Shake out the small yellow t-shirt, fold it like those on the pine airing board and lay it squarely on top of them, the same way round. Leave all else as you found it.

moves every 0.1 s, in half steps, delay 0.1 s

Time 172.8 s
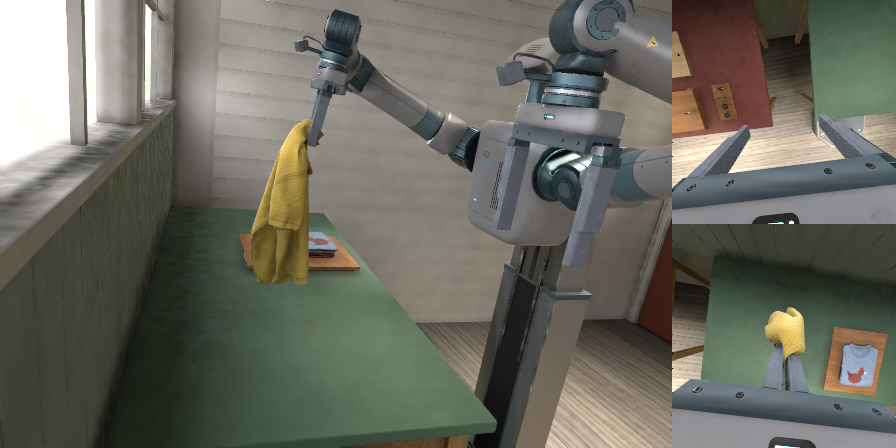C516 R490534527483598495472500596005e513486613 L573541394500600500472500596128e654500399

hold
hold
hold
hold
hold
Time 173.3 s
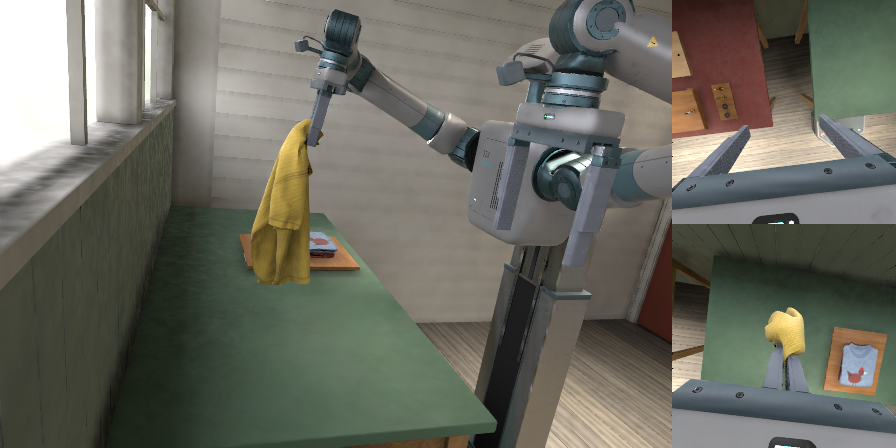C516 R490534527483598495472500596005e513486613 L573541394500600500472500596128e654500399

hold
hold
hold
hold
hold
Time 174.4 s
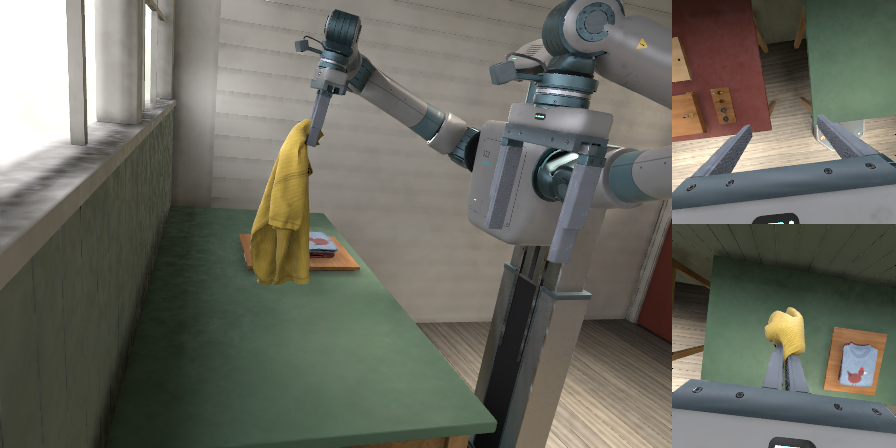C516 R490534527483598495472500596005e513486613 L567542398495600499472500596115e651502398

L419510579493500523494
L417508584493500525500
L417508586495500526494
L421508587494502527500
L423510588494502527494
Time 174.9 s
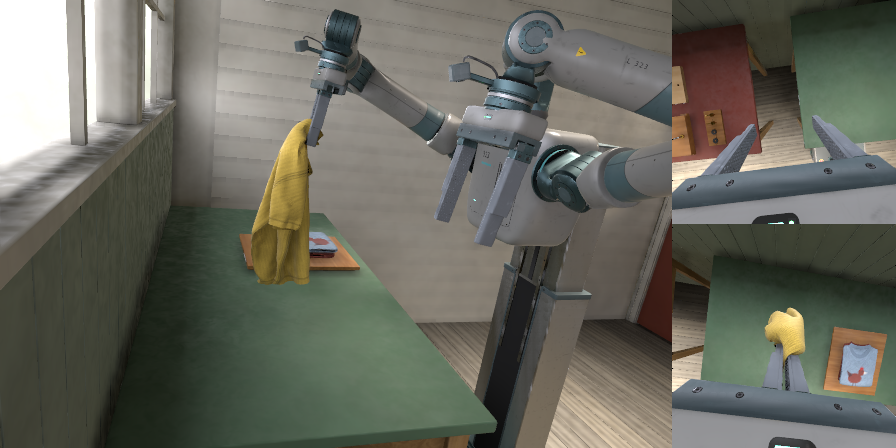C516 R490534527483598495472500596005e513486613 L550545415479597493471501596104e644498399

L426510591494502527500
L428508592495500526495
L431508595495500526500e446468515
L433506595492500527494e443464519
L439506597492500527500e440466520
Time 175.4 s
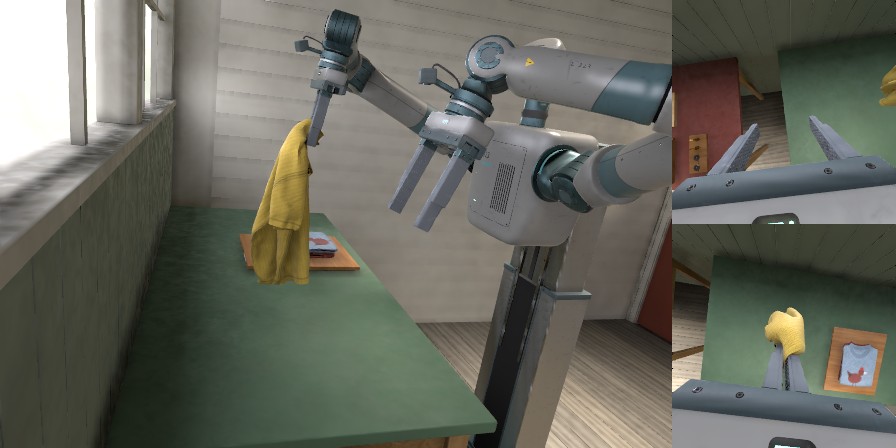C516 R490534527483598495472500596005e513486613 L533547433461591488472500596086e633492402

L443506598494502527494e437468523
L448506600495502526500
L453506599495502526495
L458504602493500525500
L462504603493500525495
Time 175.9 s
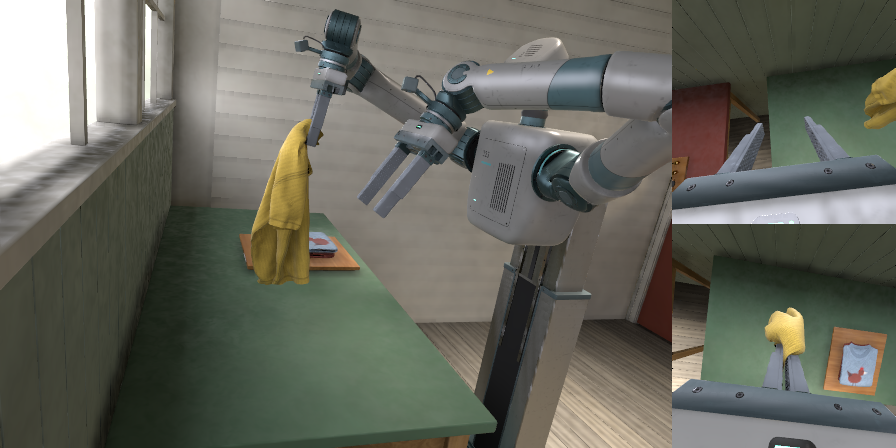C516 R490534527483598495472500596005e513486613 L521549454444581483472500596076e618485408

L463504606492502527500e404470551
L466504605494502527495e402474557
L467504607494502527500e393478567
L469502608494500527495e387484575
L468502610492500527500e379488586
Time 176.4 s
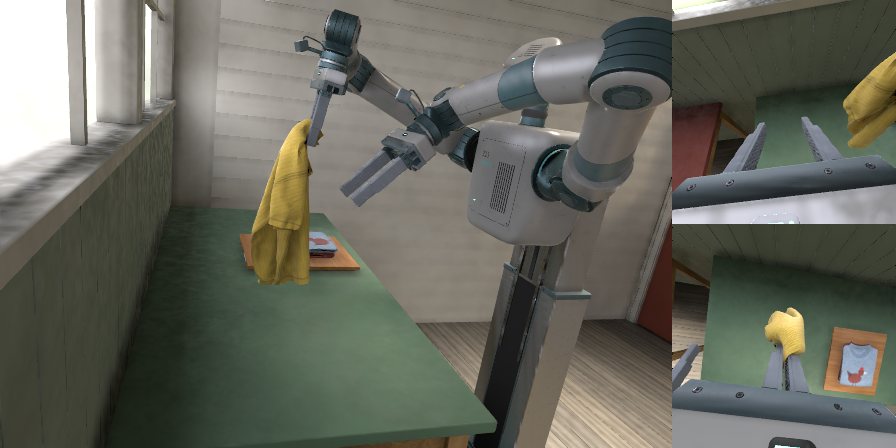C516 R490534527483598495472500596005e513486613 L513551476429568479472500596060e596478421

L468502610492500527495e379492596
L468502610492502527500e382498607
L472502611492502527495e386504615
L475502609492500527500e390510622
L477500608494500527497e399516627
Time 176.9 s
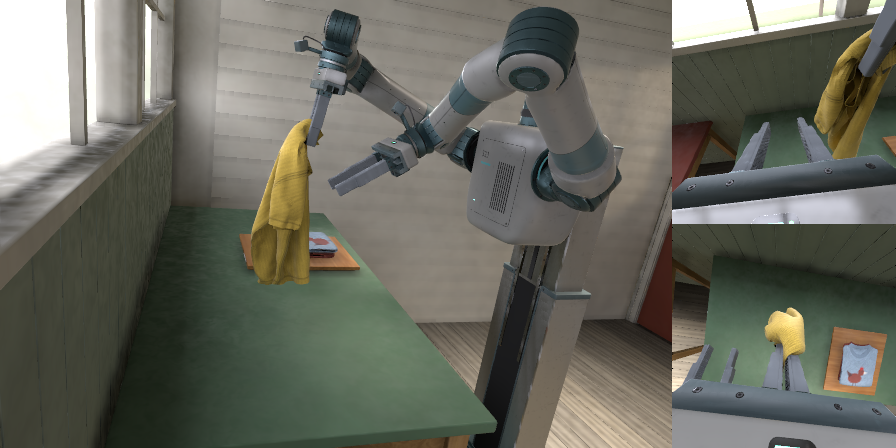C516 R490534527483598495472500596005e513486613 L505551500417551476472501596051e570477445

L479500600493500523500e415520621
L483500587494500521500e432520607
L489498568495500517500
L495498546497502512500
L499498525
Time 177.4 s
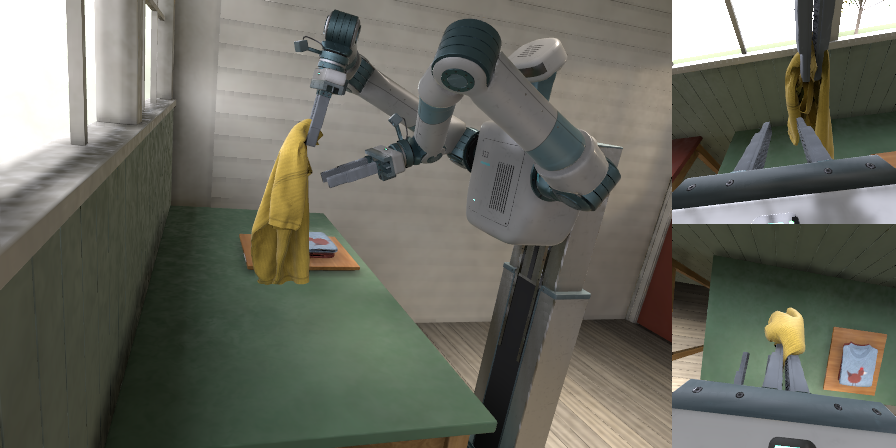C516 R490534528483598495472500596005e513486613 L501552520410535473472500596048e556481468

L501498511
L503498503499500502500
hold
hold
hold
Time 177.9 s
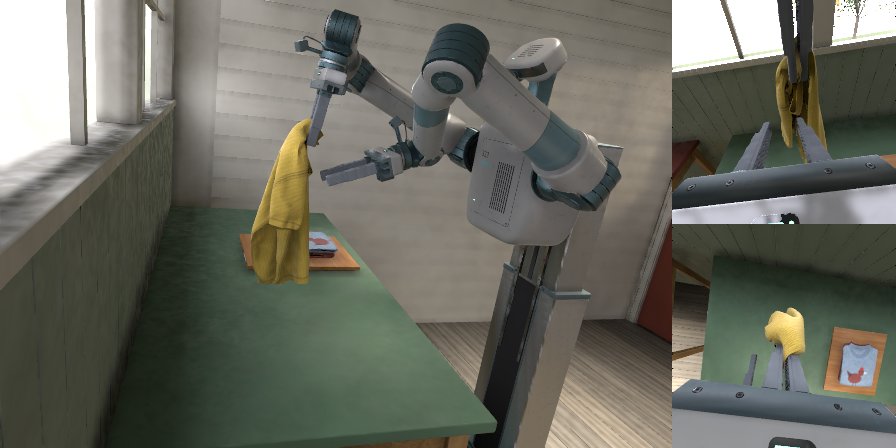C516 R490534528483598495472500596005e513486613 L501552521410534474472500596048e555481470

hold
L502498499
hold
hold
hold
hold
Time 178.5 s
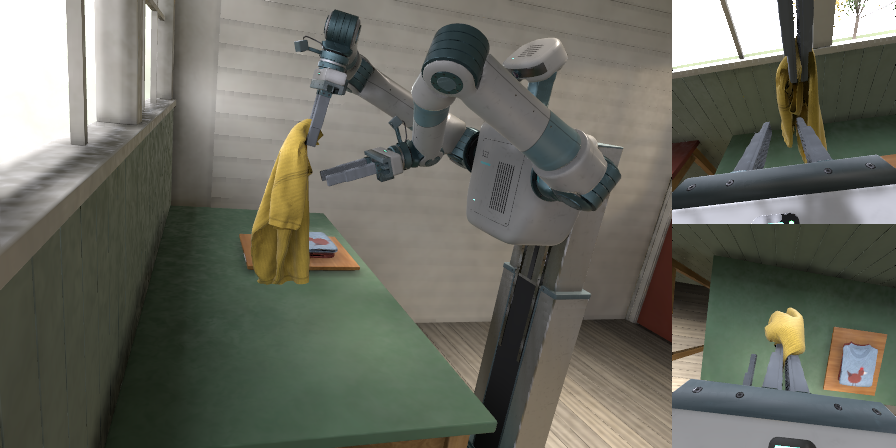C516 R490534528483598495472500596005e513486613 L501552521410534474472500596048e555481470

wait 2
L496504499
L488512497502500501497
L476520495
L465524492e493522490
L455524489e493522488
L452522486e494522484
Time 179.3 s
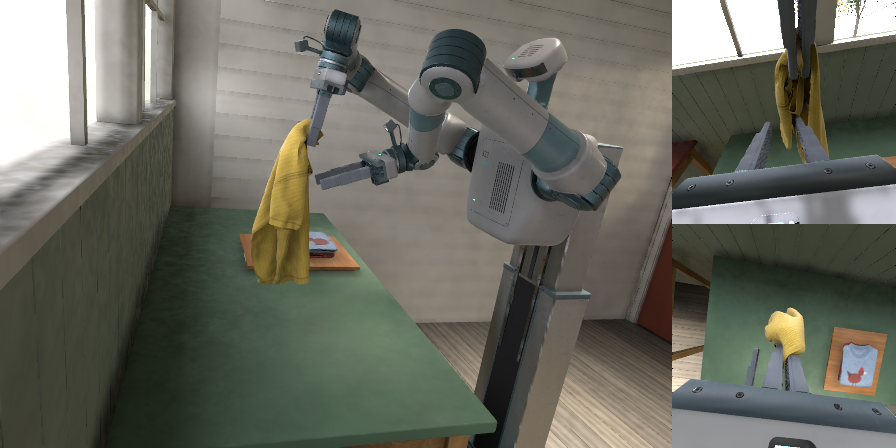C516 R490534528483598495472500596005e513486613 L496555520410534474472500596045e554485468

L452516486e496518484
L456510487
L465506490
L477502493500500500485
L490500493
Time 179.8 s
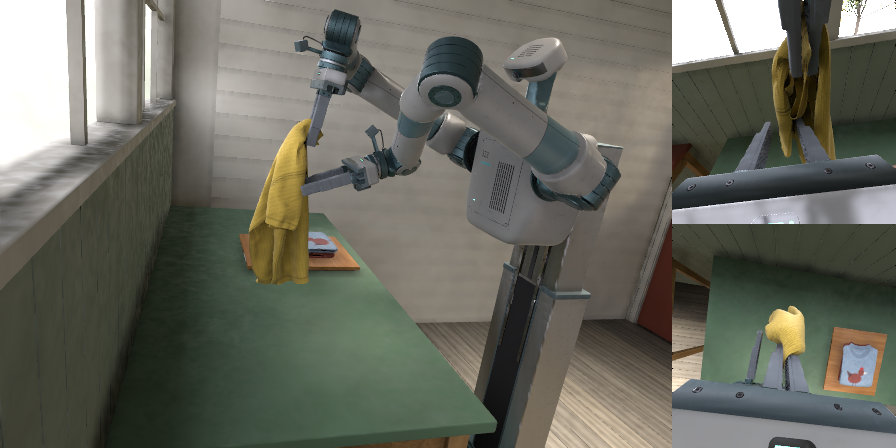C516 R490534528483598495472500596005e513486613 L486559517410534474472500596045e553488466

L498498493500500500475
L502498492
L505498491500500500493
L505498491500500500493
L506498493500500500495
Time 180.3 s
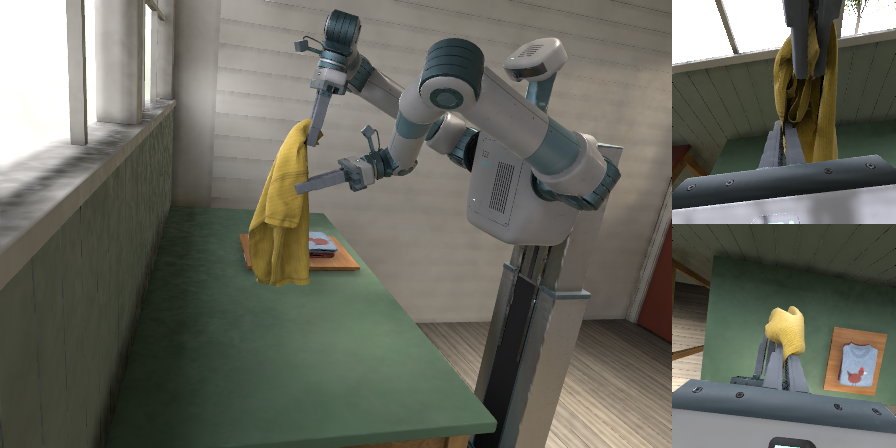C516 R490534528483598495472500596005e513486613 L485559516410534474472500596006e554488464

L506498495
hold
hold
hold
hold
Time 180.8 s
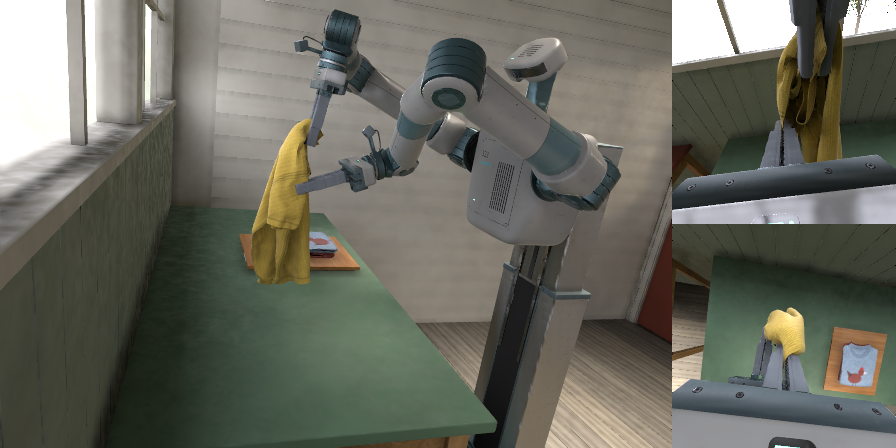C516 R490534528483598495472500596005e513486613 L485559515410534474472500596003e554488463

hold
hold
L504496501
hold
hold
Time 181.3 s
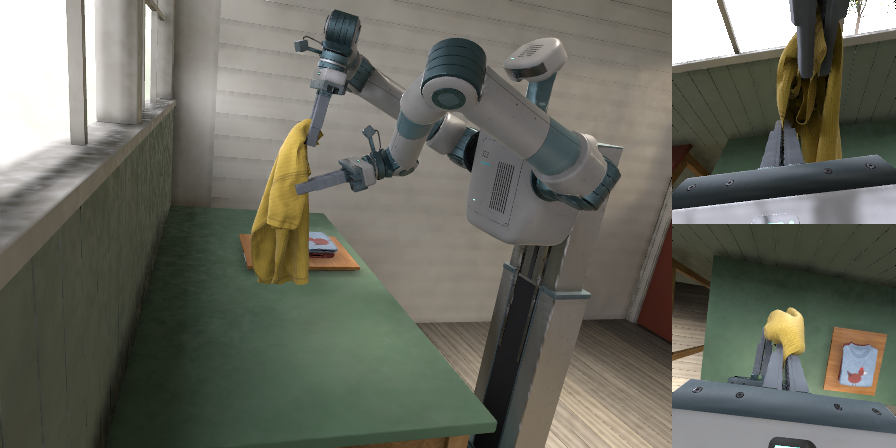C516 R490534528483598495472500596005e513486613 L485559515410534474472500596003e554488463

hold
hold
hold
hold
hold
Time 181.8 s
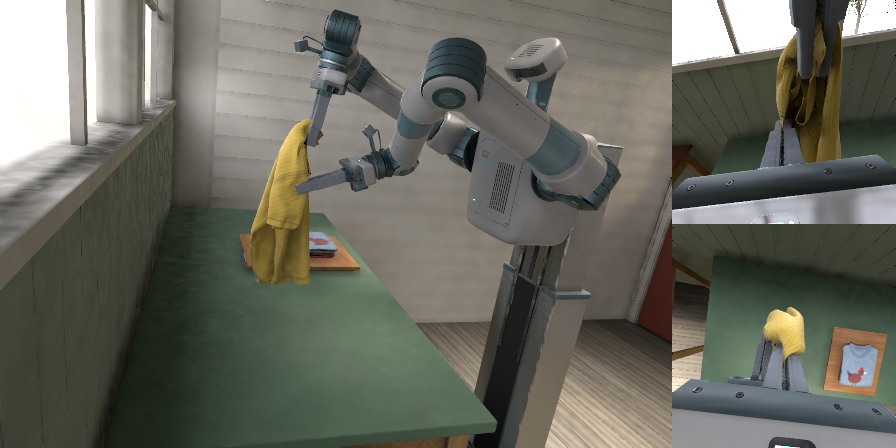C516 R490534528483598495472500596005e513486613 L485559515410534474472500596003e554488463

hold
hold
hold
hold
hold
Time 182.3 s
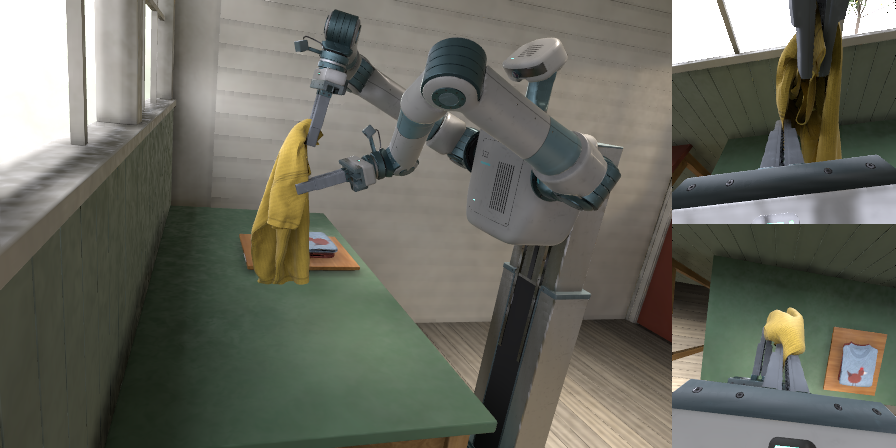C516 R490534528483598495472500596005e513486613 L485559515410534474472500596003e554488463

hold
hold
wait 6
L504496495500506500500
L505494489501512498500
L506490479501522496500e539484436
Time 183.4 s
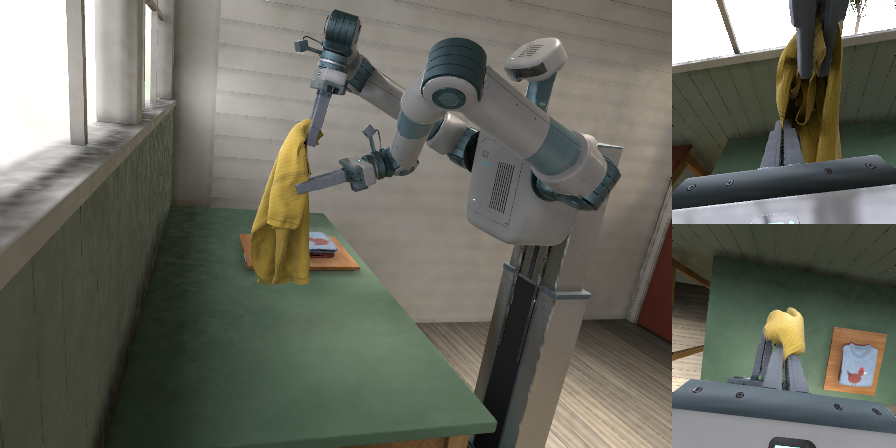C516 R490534528483598495472500596005e513486613 L485559515410535475473500596003e555487461

L508486473501528496500
L509482469502534494500
R504498499500500500510 L511480470500538492500
R502498501500500500505 L512478472500540492500
R501496502500500500528 L514476475500542492500
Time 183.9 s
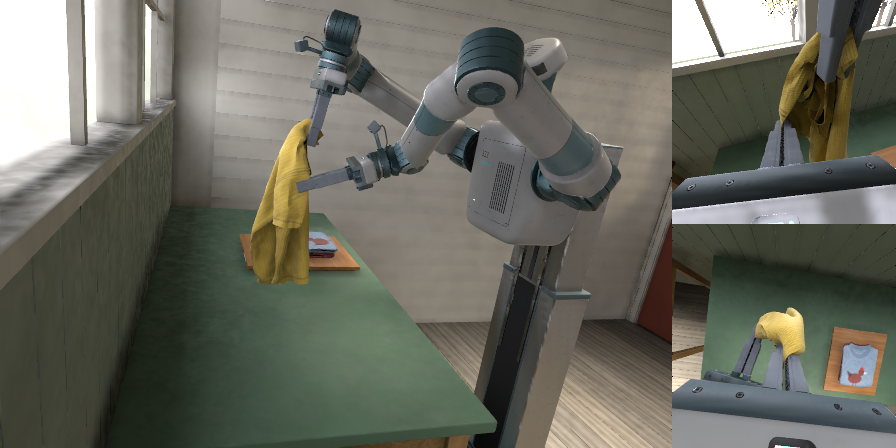C516 R490534527483598495472500596016e513486613 L486556509408539496496500600003e570483440

R500492508 L515476475498542491500
R501488513500500500536 L515474477498542491500e595506409
R499484518501502498500 L516474480499540489500e588500426
R499486525499506496503 L515470484499538489500e580490446
R500486529499516489500 L515468485496536491500e570478466
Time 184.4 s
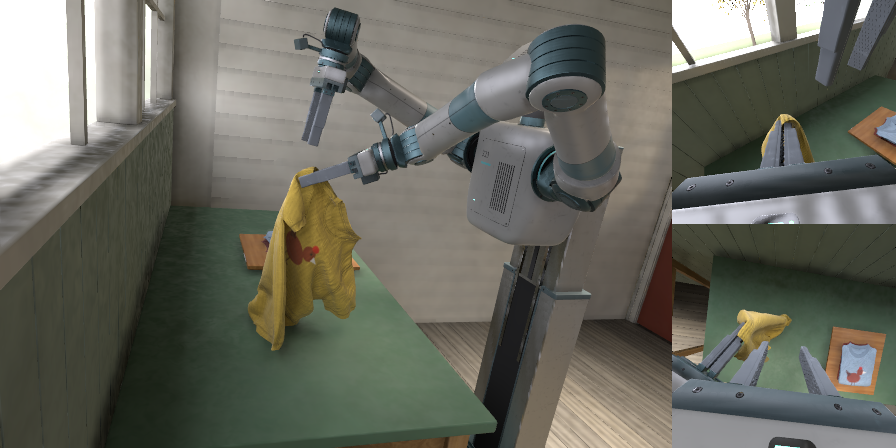C516 R489532529484599495473500596061e514485615 L489551503414545523526500597003e590482422

R504490537501526484500 L513464489496534493500e559468482
R506490543500532479500 L513460489496532493500
R510492545500532479500 L511460491498528493500
R509494534501522484500 L508468494497518495500e527456516
R505496518500512492503 L506482500499510498500e510490503
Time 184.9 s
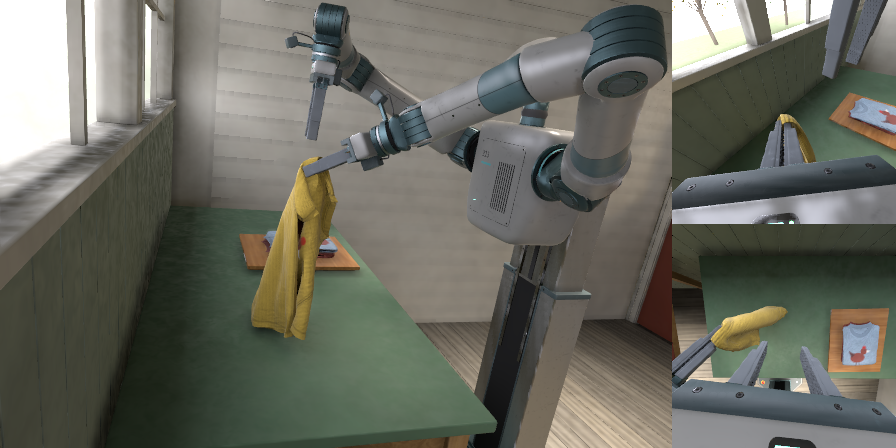C516 R490530537496600497492503600061e513486619 L492544500424551541548500588003e602472422

R502498507 Le499520487
Le494536477
Le493544475
L502498501e493548473
Le491552473
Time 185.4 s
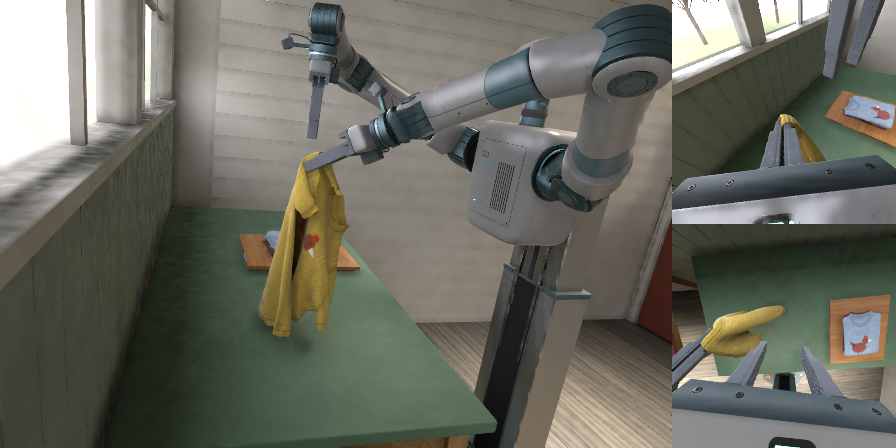C516 R490530538498600497495503600064e513486619 L492542499426552543550500586003e602479417

Le492558471
Le489562472
Le489566474
Le488566476
R503498505501500498503 Le490562478
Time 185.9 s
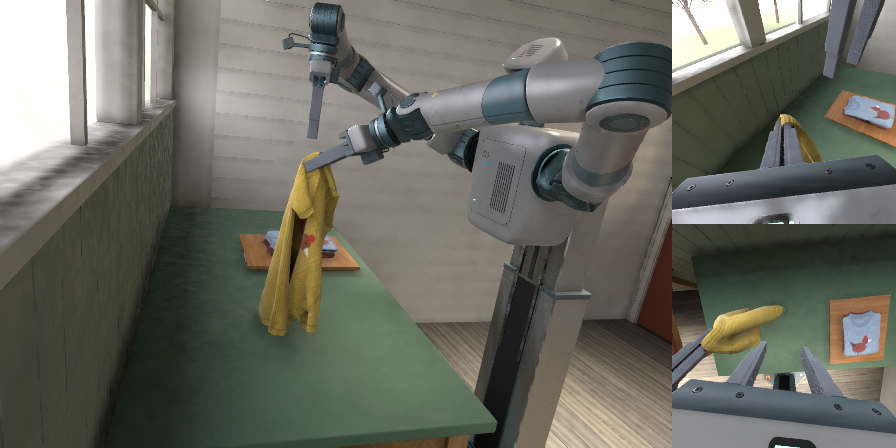C516 R490530538498600497495503600064e513486619 L492542499426552543550501586003e601492411

R505496518500510492500e505490506 L506486500498510499500e499530487
R509494534500522485500e509482519 L510472495497518497500e510504493
R511492543499530481500e509484526 L510460493497526495500e515490498
R512492545500534479503 L511456497495528494500
R510494538498534477500 L511456499495528494500
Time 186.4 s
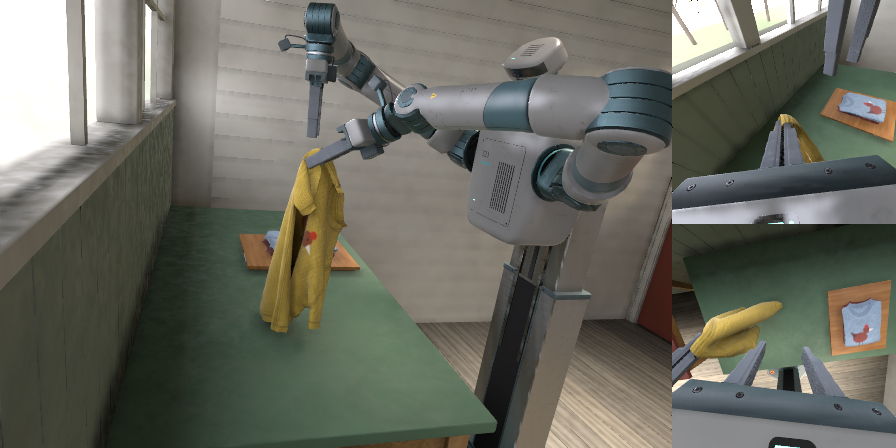C516 R492530543507600497508502600070e515483623 L493538498432554549559501581003e603494409

R506496531497534476500 L508458500495528494500
R503500524492534479500 L508462500497524495500
R501502519487534482500 L508464500497520497500
R502504515484534483500 L510464501497518497500
R502506515482534484500 L510464503496516499500
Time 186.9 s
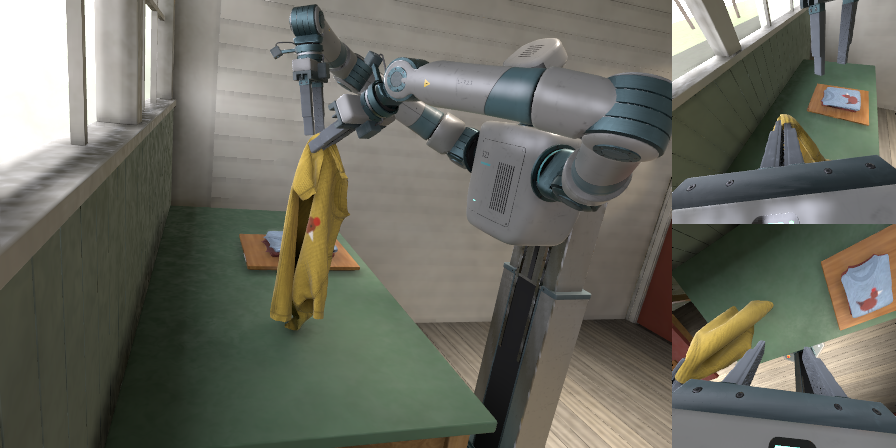C516 R492529548521597488534504594070e514487632 L494530497444558559572500569003e602498409

R501510513482532484500 L508464502494516498500e483496510
R499514512482532484500 L506466502494516498500
R499518512482534484500 L506466502495516496500
R499520512480534484500 L506466500497516497500
R499522510480534484500e504536559 L508466500497516497500
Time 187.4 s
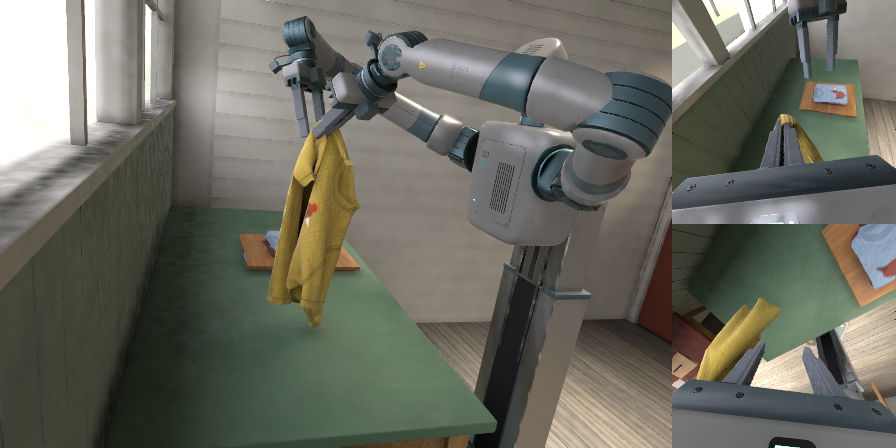C516 R491533551527591469557510581070e514495645 L495523497452562563580501560003e599497410

R500524508480534484500 L508466500497516497500
R498526508482534484500 L508468500494516498500
R500530508482532484500 L506468500494514498500
R498534508482532484500 L506468500494514498500
R498536508482534484500 L506468500497516497500
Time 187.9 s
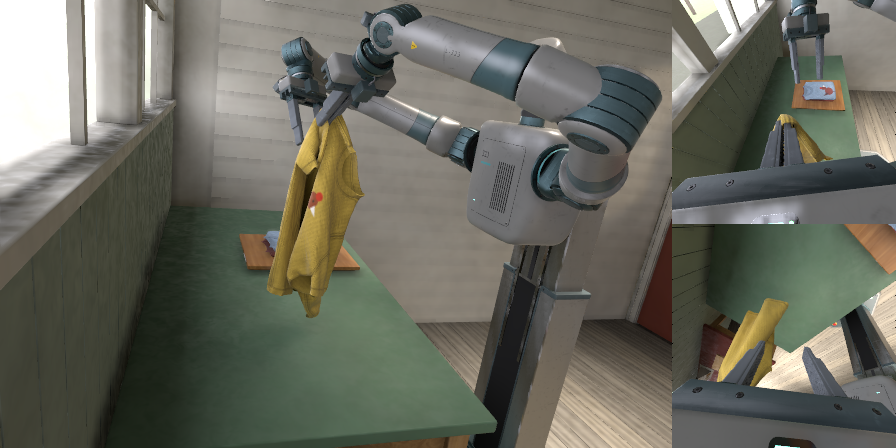C516 R490539552527582450577513562070e516503658 L496516496461565565586502550003e595495413

R496538505482534484500 L506470502497516497500
R497540503480534484500 L506470502497516497500
R497542503480534484500 L506472500494514498500e477484522
R499546504482534484500 L508470500494516498500e479482523
R499546502482532484500 L508472500494516498500
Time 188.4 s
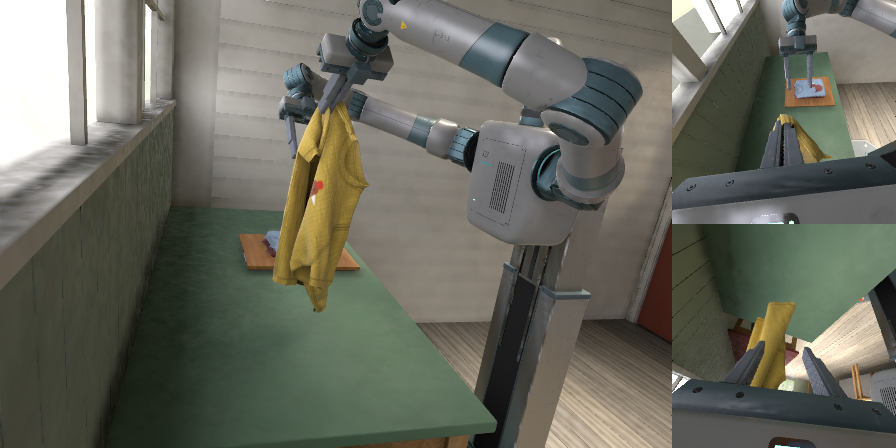C516 R489548553521571433592509539070e520514671 L497510496470568567592501540003e590492417

R498548499482532484500 L508472500497516497500
R496546499484530485500 L506476500497514497500
R498542499485528487500e520532533 L506480500497512497500
R501534498488520490500e514520523 L506486500498510499500
R502524499492514493500e510514515 L506488500498506499500
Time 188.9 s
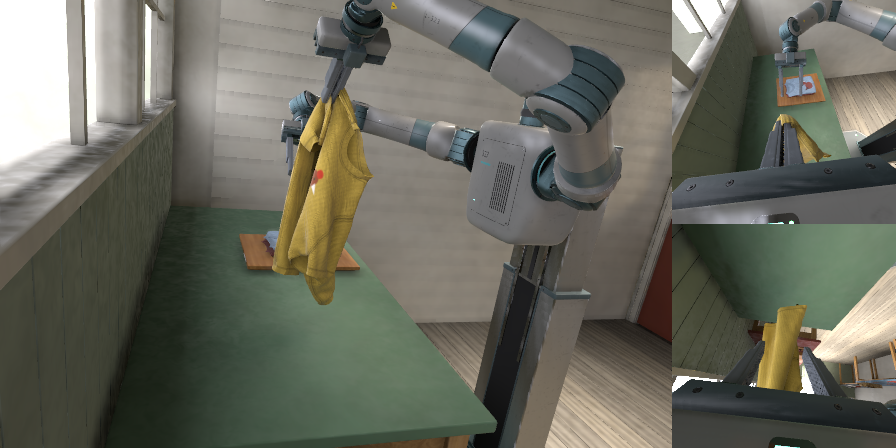C516 R488558553512560421599502516070e525522680 L498505496479570568595500530003e586490421

R501512498495508496500e503510505 L504490499
Re498510499
hold
hold
hold
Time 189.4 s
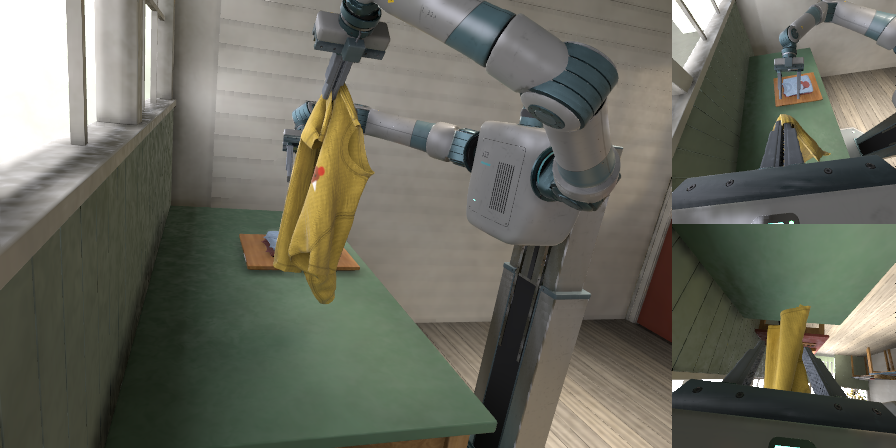C516 R488561553509557418599500511070e526523681 L498504496480571568596500528003e585489422

hold
hold
R504496499
R506496495
hold
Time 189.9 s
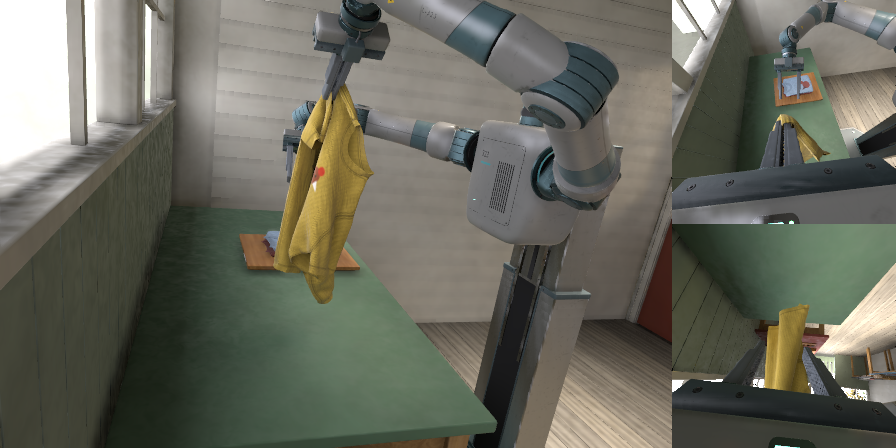C516 R488561553509557418599500511070e526523681 L498504496480571568596500528003e585489422

R503498497
hold
hold
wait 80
R505498497
R508500488496504501500 L498498499500496500500
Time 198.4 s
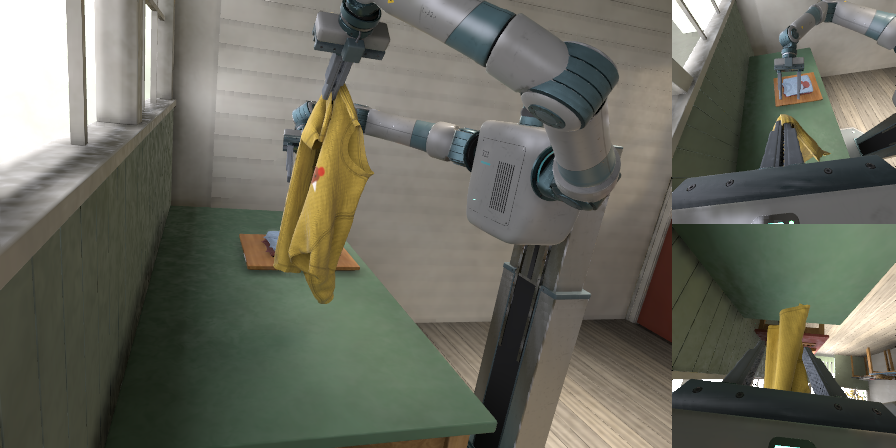C516 R488561552509557418599500511070e526523681 L498504496480571568596500528003e585489422

R512504472494508500495 L494498498500492500500
R520512454489514501500 L487498496500484500500
R527516437485520502490 L483498493500478500500
R530518423480524503500 L477498491500472500500
R532516418479526502495e479464465 L476498491501472502500
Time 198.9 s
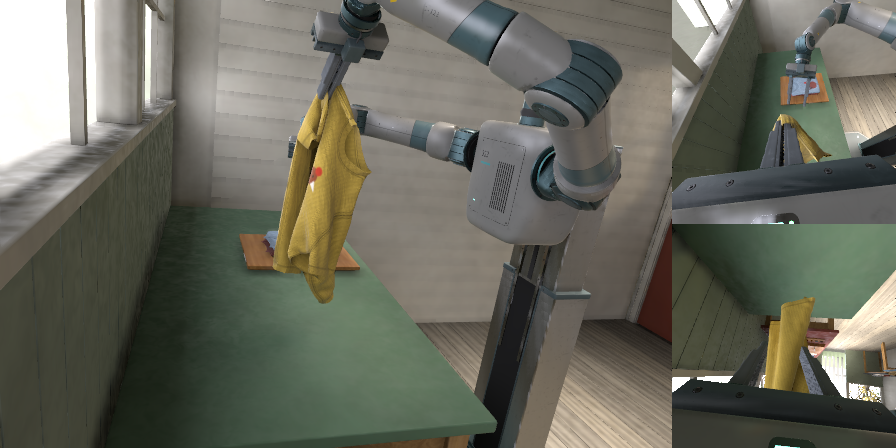C516 R491564542499550414600501500060e524523679 L494504496472571565592500540003e587488421

R528512433482520503500e479440458 L479498494501476502500
R526506453487514502500e482434455 L485498494499482502500
R529506465492506500500e484486475 L491496495500486500500
R525506470492504500500e484564489 L494496498500490500500
R515506475492508500500e489610503 L494498500500490500500
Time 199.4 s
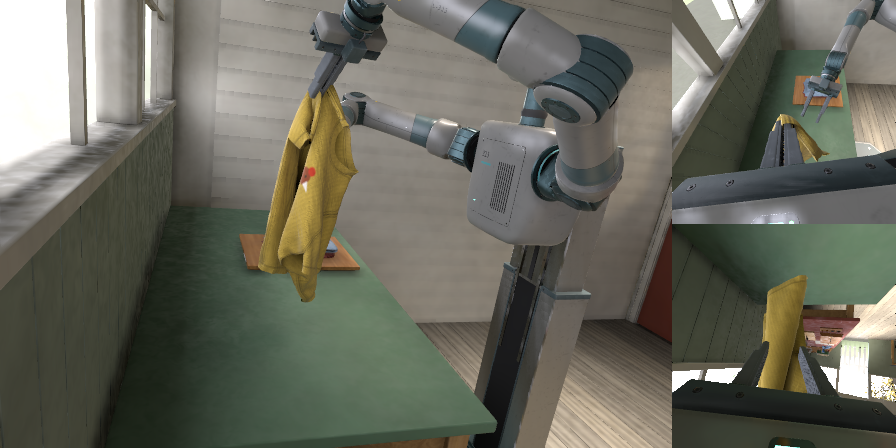C516 R497566530490541409599502490055e521517673 L491504494463570560585500552003e589486421

R504504478491510502500e490608497 L492498500500490500500e501492504
R508504473491512502496e491596489 L492498498500488500500e499494504
R514506460489514503500e487604473 L489496495500484500500e503486503
R521512448487518502500e486622461 L488498492500480500500e503486505
R524512440483520501497e488634447 L483498493500478500500e504486507
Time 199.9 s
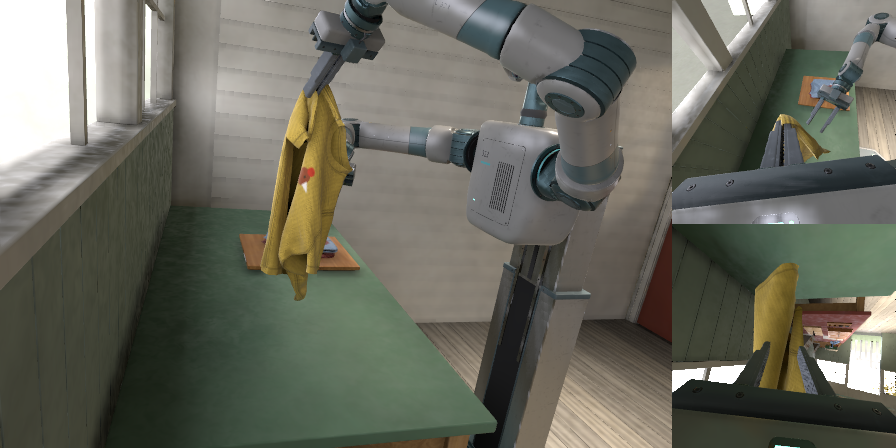C516 R499568523482536408598502481051e518541670 L488504494457571556580500560003e590484421

R524510438482520503500e495642438 L481498494500478500500e502486507
R522508444482518503500e502640434 L483498495499478502500e502486507
R519506456485516502500e510620443 L487496496499482502500e500488506
R513504470489512501500e512588458 L492498498500486500500e498492506
Re507550475 Le496496505
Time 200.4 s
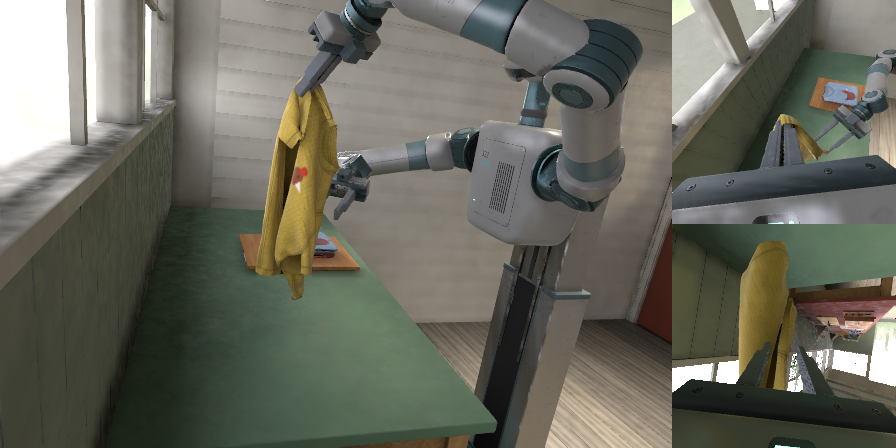C516 R503571512470525408595500469048e519568658 L484504492449571550570500571003e592481422

R504500495498502501497 L500498500
R502498499500500500497
R502498501500500500500
hold
hold
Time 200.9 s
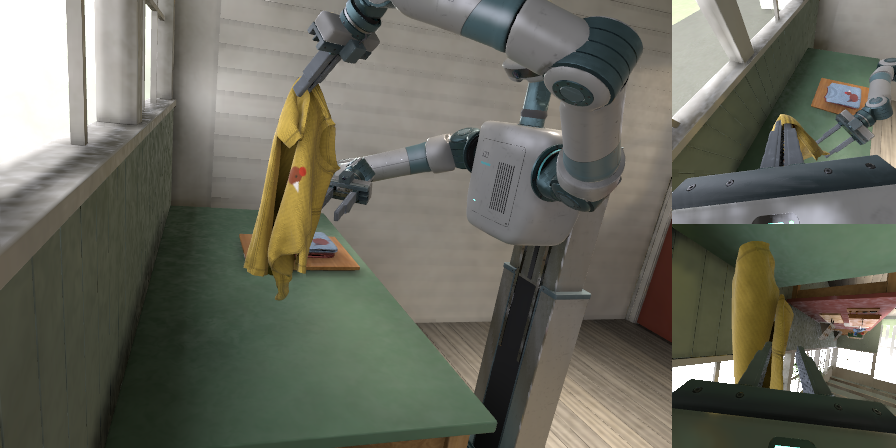C516 R503571511469525408595500468045e519570656 L484504492449571549569500572003e592480423

hold
hold
hold
hold
R501500502
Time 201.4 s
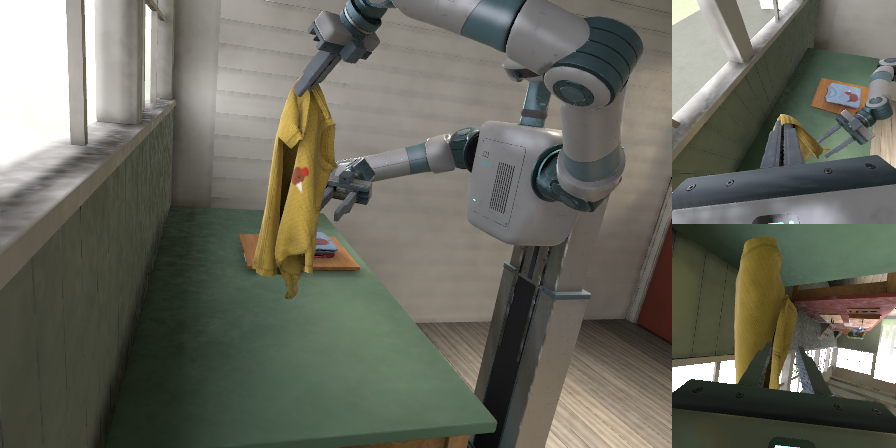C516 R504571511469524408595500468045e519570656 L484504492449571549569500572003e592480423

hold
hold
hold
hold
hold
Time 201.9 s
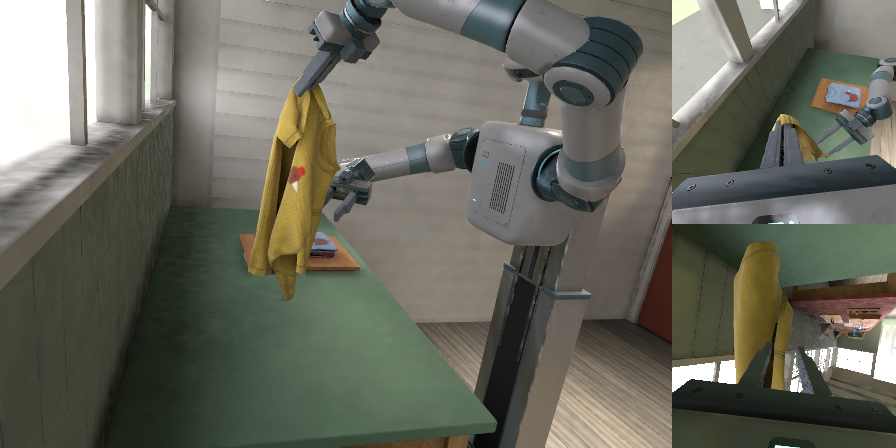C516 R503571512469525408595500468045e519570657 L484504492449571549569500572003e592480423

hold
hold
hold
hold
hold
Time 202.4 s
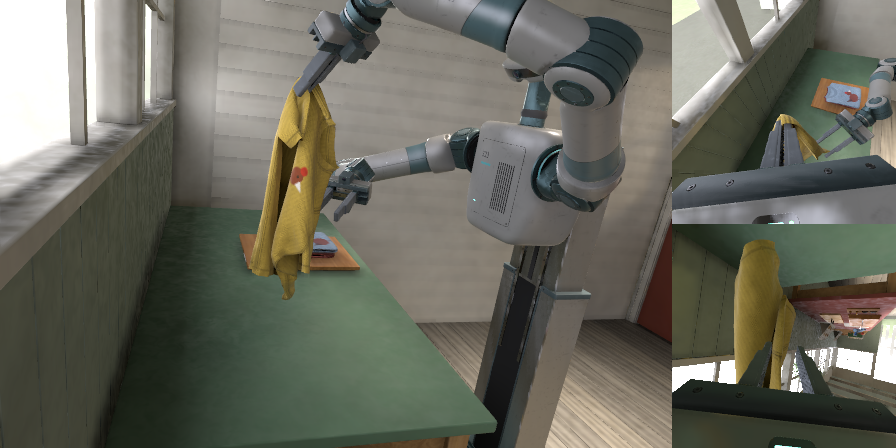C516 R503571512469525408595500468045e519570657 L484504492449571549569500572003e592480423

hold
hold
hold
hold
hold
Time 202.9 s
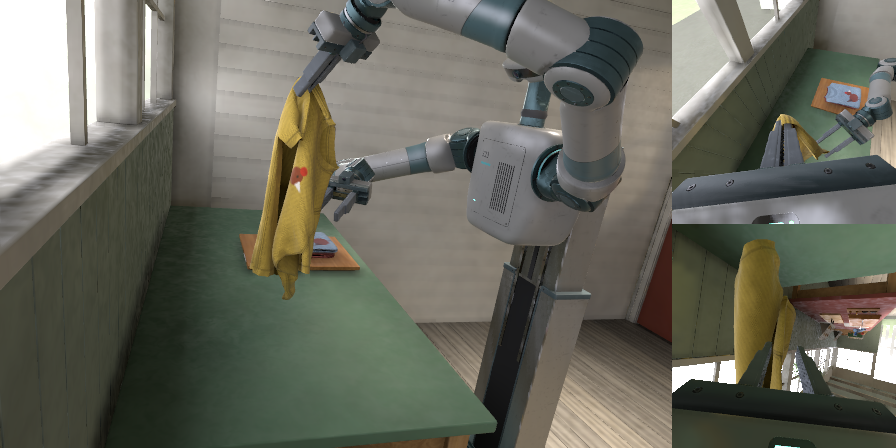C516 R503571512469525408595500468045e519570657 L484504492449571549569500572003e592480423

hold
hold
hold
hold
R502500494
R498502487e501518484
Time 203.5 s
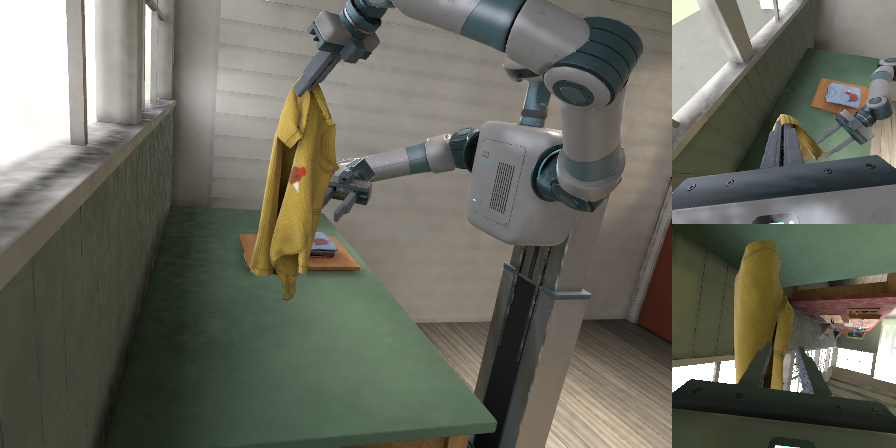C516 R503571511469524408595500468045e519570656 L484504492449571549569500572003e592480423

R492506477e502532471
R490508470e505542462
R486508463e503542455
R485510458
R483512458
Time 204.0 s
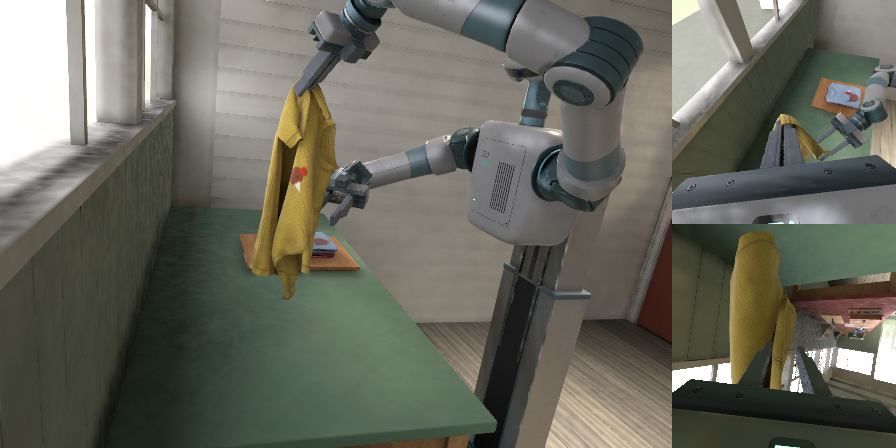C516 R501573505469525408595500468045e520578648 L484504492449571549569500572003e592480423

R483512458
R484510462
R487508465
R491504474
R495502482500500500486
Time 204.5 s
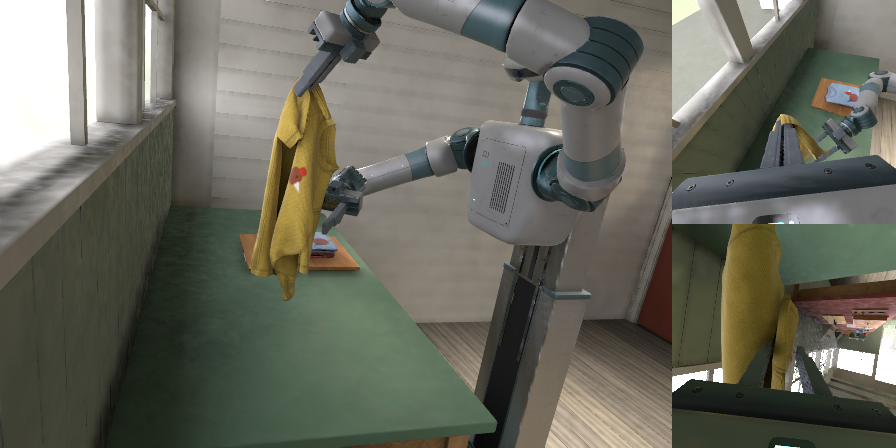C516 R497576496469525408595500468045e518580640 L484504492449571549569500572003e592480423

R500500492
R505500497500500500485
hold
R508498500499500502484
R509498498
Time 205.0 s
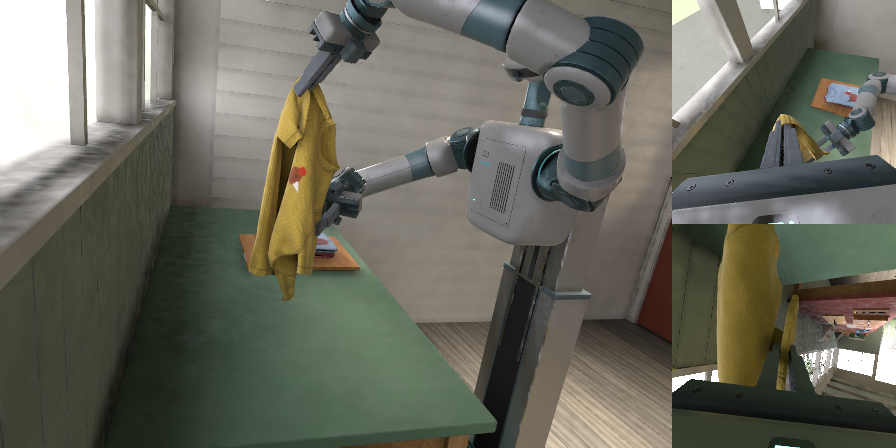C516 R497576495469525408595500468003e518581639 L484504492449571549569500572003e592480423

hold
hold
R504498501
hold
hold
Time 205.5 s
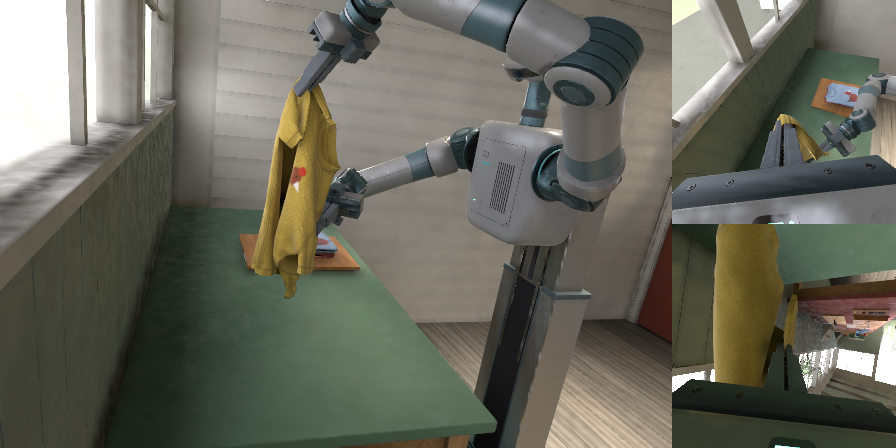C516 R498576494469524408595500468003e519582638 L484504492449571549569500572003e592480423

hold
hold
hold
hold
hold
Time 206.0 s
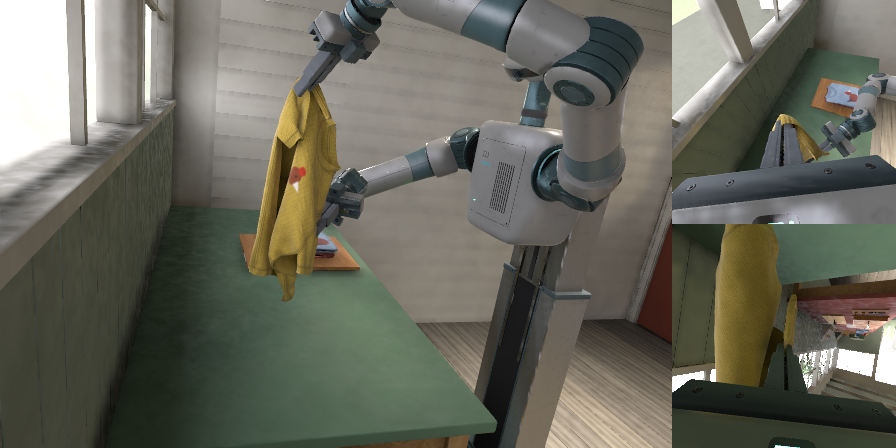C516 R498576494469524408595500468003e519582638 L484504492449571549569500572003e592480423

hold
hold
hold
hold
hold
